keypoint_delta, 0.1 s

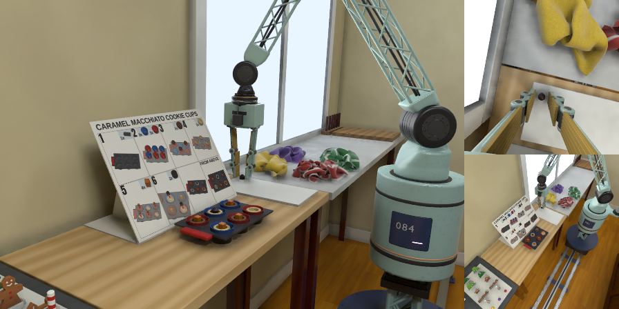R 45 359 1366, 0 100 0, 90 0 -44, 34. Base. Camera 397, 0 21 98, 100 -2 0

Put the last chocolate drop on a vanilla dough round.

R500500500518500491482500509 B500500500
